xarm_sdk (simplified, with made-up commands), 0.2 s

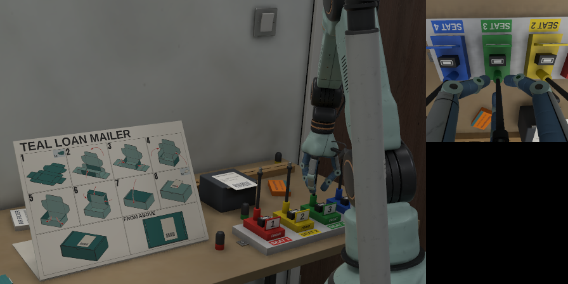R 199 -304 96, 0 1 -100, 83 56 1, 26, tips 0 -21 147, 19 11 146, -18 10 147. Base. Camera -342 1221 702, 47 -83 -30, -86 -50 5
arm.set_servo_cartesian([198.8, -304.3, 96.0, 179.3, -0.5, 124.0])
arm.set_gripper_position(157)
arm.move_thumb(0.0, -21.1, 146.5)
arm.move_index(18.7, 10.8, 146.4)
arm.move_middle(-17.9, 10.4, 146.6)
base.move(0.0, 0.0, 0.0)

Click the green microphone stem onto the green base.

arm.set_servo_cartesian([198.4, -304.9, 139.7, 179.5, -0.5, 124.0])
arm.set_gripper_position(163)
arm.move_thumb(0.0, -21.3, 147.1)
arm.move_index(18.9, 11.0, 146.4)
arm.move_middle(-18.3, 10.5, 146.6)
base.move(-0.1, 0.0, 0.0)
